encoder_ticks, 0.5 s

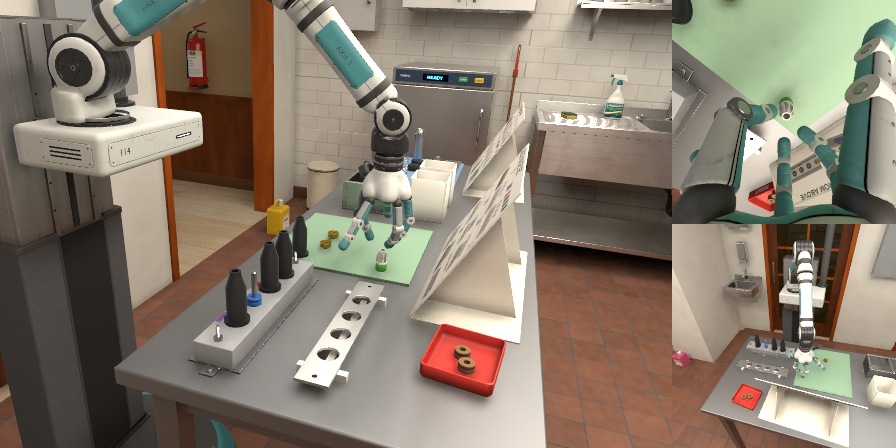R joints -16 47 91 0 42 26, 623 163 945, 0 0 -100, 99 -17 0, 36, tips 0 -26 147, 109 -35 132, 15 21 147, -15 21 147, -109 -35 133. Torso joints 798. Base. Camera 837 -796 1348, -29 89 -36, 94 33 4
1865,2588,3082,2050,2522,2342,36,0,-26,147,109,-35,132,15,21,147,-15,21,147,-109,-35,133,798,0,0,2048

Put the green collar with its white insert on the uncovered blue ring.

1863,2595,3076,2053,2518,2341,37,0,-26,147,113,-37,129,15,22,147,-16,22,147,-112,-36,129,798,0,0,2048
